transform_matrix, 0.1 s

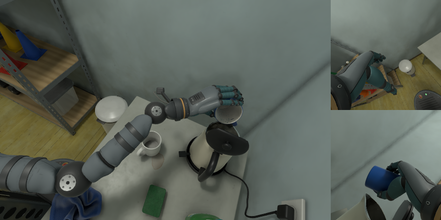R 529 -707 299, 38 -74 -55, 53 -31 79, 70, tips 16 6 124, 21 91 125, 4 92 125, -13 92 122, -28 90 109. L 318 -64 502, 0 0 -100, -100 0 0, 96, tips 15 12 123, 21 -106 124, 4 -106 125, -13 -107 122, -28 -104 102. Camera 174 -644 707, 51 19 -84, 44 -89 7
right matrix: 0.755 0.531 0.385 0.529 0.595 -0.309 -0.742 -0.707 -0.274 0.789 -0.550 0.299; gripper: 0.070; thumb: 0.016 0.006 0.124; index: 0.021 0.091 0.125; middle: 0.004 0.092 0.125; ring: -0.013 0.092 0.122; little: -0.028 0.090 0.109
left matrix: -0.001 -1.000 -0.002 0.318 -1.000 0.001 0.003 -0.064 -0.003 0.002 -1.000 0.502; gripper: 0.096; thumb: 0.015 0.012 0.123; index: 0.021 -0.106 0.124; middle: 0.004 -0.106 0.125; ring: -0.013 -0.107 0.122; little: -0.028 -0.104 0.102

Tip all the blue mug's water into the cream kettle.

right matrix: 0.640 0.701 0.314 0.528 0.609 -0.215 -0.763 -0.692 -0.468 0.680 -0.565 0.302; gripper: 0.055; thumb: 0.017 0.054 0.112; index: 0.020 0.065 0.123; middle: 0.004 0.077 0.124; ring: -0.012 0.086 0.122; little: -0.028 0.088 0.109
left matrix: -0.001 -1.000 -0.001 0.318 -1.000 0.001 0.002 -0.064 -0.002 0.001 -1.000 0.502
